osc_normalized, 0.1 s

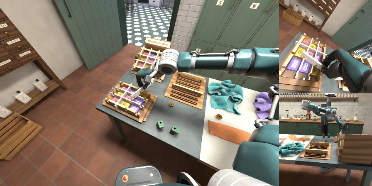R 511 -71 135, 0 0 -100, 73 68 0, 1, tips 16 38 124, 24 54 125, 7 54 126, -9 40 62, -20 37 57. Base. Camera 129 -12 555, 62 -6 -78, -10 -99 0

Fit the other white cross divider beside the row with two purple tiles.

[-0.024, 0.086, -0.014, -0.007, 0.003, 0.092, 1.00, 0.000, 0.000, 0.000, 0.000, 0.000, 0.000, 0.000, 0.000, 0.000, 0.000, 0.000, 0.000, 0.000, 0.000, 0.000, 0.000, 0.000, 0.000]
